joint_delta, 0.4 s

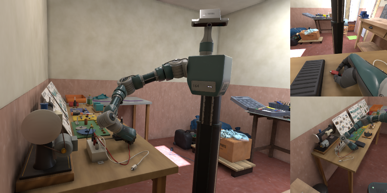R joints 60 48 -90 75 -73 102 88, 366 -280 835, -43 -38 -82, -66 75 0, 3, tips 15 35 123, 16 60 124, 7 44 66, -10 42 59, -22 41 53. Torso joints 754. Base. Camera 1064 392 1203, -77 -63 -12, -64 77 4

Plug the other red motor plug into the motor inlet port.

R516516507529510515519497t500502500i500498500m500500500r500500500l501500500
